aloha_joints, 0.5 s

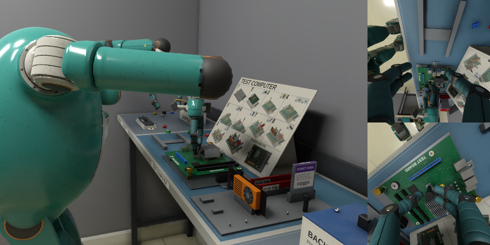R joints 87 45 -70 106 -94 90 -161, 425 -76 928, 1 0 -100, 51 86 0, 21, tips 0 -20 145, 12 18 146, -12 18 146. L joints 80 76 -58 117 -72 74 58, 407 166 1013, 0 -38 -93, 100 0 0, 68, tips 0 43 145, 12 -42 147, -12 -42 147. Torso joints 475. Base. Camera 45 -966 1223, 35 91 -23, 94 -35 2
[1.394, 1.332, -1.017, 2.039, -1.255, 1.290, 1.005, 0.54, 0.000, 0.043, 0.145, 0.012, -0.042, 0.147, -0.012, -0.042, 0.147, 1.518, 0.790, -1.220, 1.850, -1.644, 1.570, -2.813, 0.16, 0.000, -0.020, 0.145, 0.012, 0.018, 0.146, -0.012, 0.018, 0.146, 0.475, 0.000, 0.000, 0.000]

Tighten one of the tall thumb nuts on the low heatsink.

[1.394, 1.332, -1.017, 2.039, -1.255, 1.290, 1.005, 0.54, 0.000, 0.043, 0.145, 0.012, -0.042, 0.147, -0.012, -0.043, 0.147, 1.518, 0.790, -1.220, 1.850, -1.644, 1.570, -2.814, 0.07, 0.000, -0.012, 0.145, 0.012, 0.012, 0.146, -0.012, 0.012, 0.146, 0.475, 0.000, 0.000, 0.000]
